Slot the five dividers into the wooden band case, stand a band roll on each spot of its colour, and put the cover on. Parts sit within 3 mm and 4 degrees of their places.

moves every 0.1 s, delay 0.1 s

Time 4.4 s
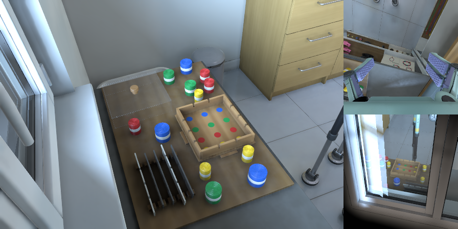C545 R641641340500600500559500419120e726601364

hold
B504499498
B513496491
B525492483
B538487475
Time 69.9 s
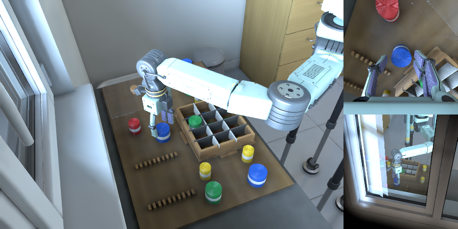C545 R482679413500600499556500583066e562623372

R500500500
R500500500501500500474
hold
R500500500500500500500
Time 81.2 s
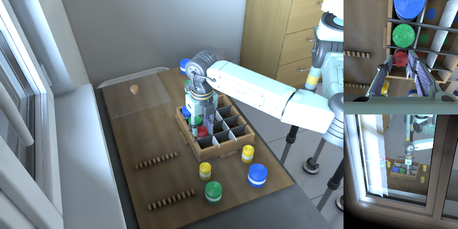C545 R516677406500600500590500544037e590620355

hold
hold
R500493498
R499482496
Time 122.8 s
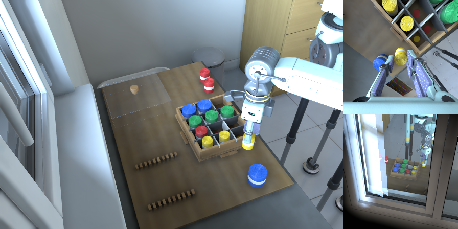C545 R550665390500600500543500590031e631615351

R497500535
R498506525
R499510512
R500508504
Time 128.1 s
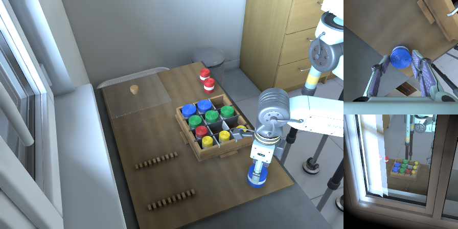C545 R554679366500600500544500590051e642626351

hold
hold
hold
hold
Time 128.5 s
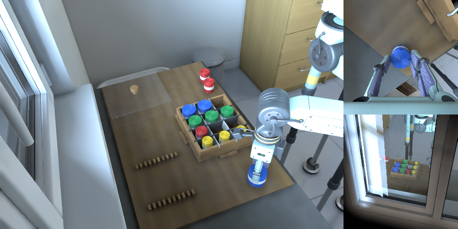C545 R554679366500600500544500590048e642626351

hold
R500488500
R500474500
R500465502e497485501
R499462506e495480502
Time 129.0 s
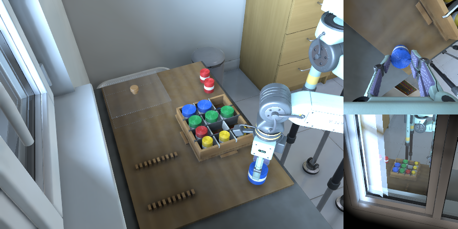C545 R553674366500600500544500590048e642623352

R496469518e493469504
R493478532e488466505
R491489543
R490497548
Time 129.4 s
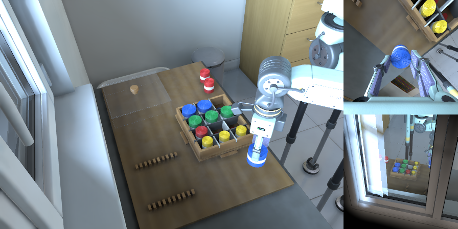C545 R552661374500600500544500590048e639611353

R489500549
R489500551e465496499
R489500551e462497500
R490500551e460493504
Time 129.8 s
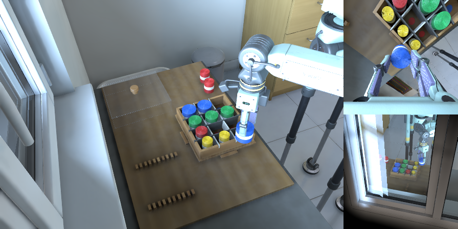C545 R547660395500600499544500590048e626606353

R489500551
R489500550
R489500551e452493513
R489500550e451497515
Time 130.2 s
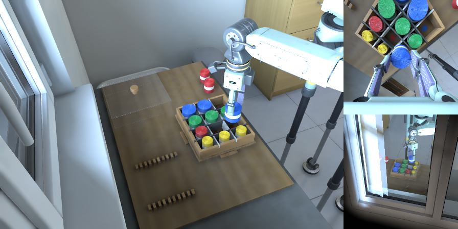C545 R542660414500600500544500590048e607602356

R489500549e449503517
R491501543e454509516
R494506531e467509513
R497511516e484505507
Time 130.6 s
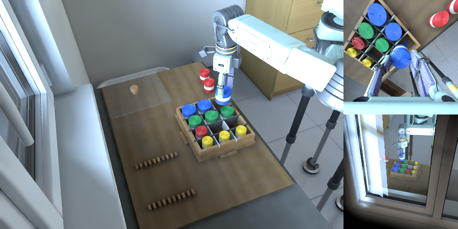C545 R536660438500600500544500590048e585602362

R499508506e494503503
Re499502500
R500500500
hold
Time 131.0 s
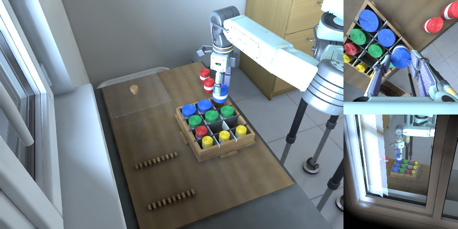C545 R536663442500600500544500590048e581604364

R500501500
R500506500
R500513500
R500518500
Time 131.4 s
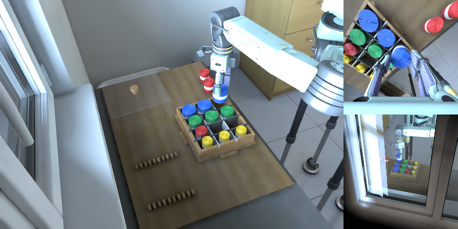C545 R535664442500600500544500590048e581604364

R500519500
R500520500
R500519500
R500515499
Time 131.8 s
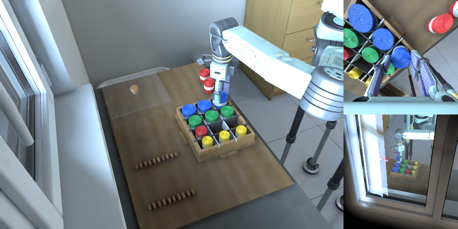C545 R535673442500600500544500590048e579608363

R500509500
R501505500
R500501500
hold
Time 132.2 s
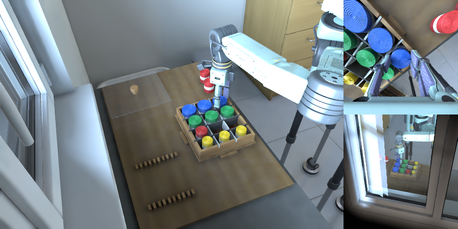C545 R536677442500600500544500590048e579609363

hold
R500500500
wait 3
R500500500500500500510
R500500500500500500509
hold
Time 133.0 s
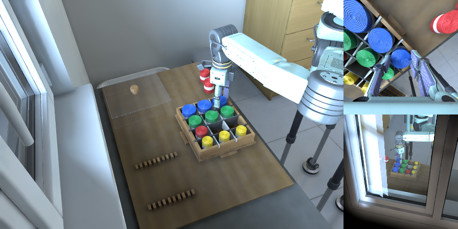C545 R535677442500600500544500590048e579610363

hold
R500496501
R499485504
R498478512499500500497
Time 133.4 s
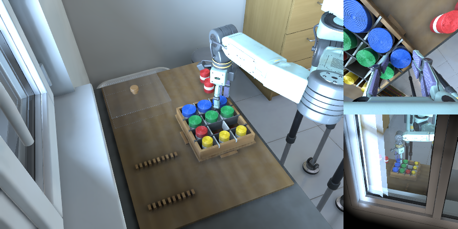C545 R535677442500600500544500590057e579609363

R495482527499503500500
R493490540500506500500
R492496548500508500500
R491499552500508500500
